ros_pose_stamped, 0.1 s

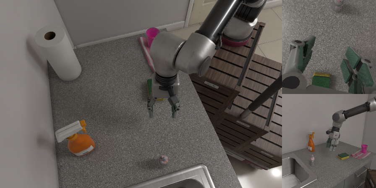R 377 582 137, -13 25 -96, 89 46 0, 67. Camera 296 868 802, 24 -40 -88, -88 -48 -1
pose: {position: {x: 0.3768, y: 0.5825, z: 0.1367}, orientation: {x: -0.516, y: -0.845, z: -0.072, w: 0.123}}
gripper: {position: 0.0666}

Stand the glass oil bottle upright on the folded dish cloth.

pose: {position: {x: 0.3513, y: 0.6275, z: 0.1379}, orientation: {x: -0.494, y: -0.860, z: -0.062, w: 0.109}}
